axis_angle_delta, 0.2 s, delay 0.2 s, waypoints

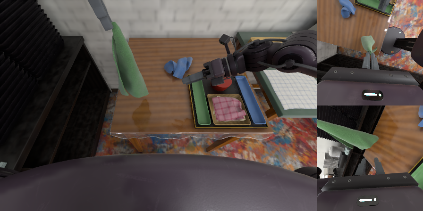R 426 -105 901, 6 83 -55, 51 -50 -70, 26. L 440 121 1092, 0 -19 -98, -98 -19 4, 2. Base. Head 0 60. Camera 121 -1 1252, 50 0 -87, 0 -100 0

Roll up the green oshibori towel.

right position: 0.0 0.1 0.0; rotation: 0.75 -0.66 -0.01 0.2
left position: 0.2 -0.2 0.6; rotation: -0.10 -0.22 -0.97 16.8; gripper: 0.3
base: 0.0 0.1 0.0
head: 0.6 -0.1
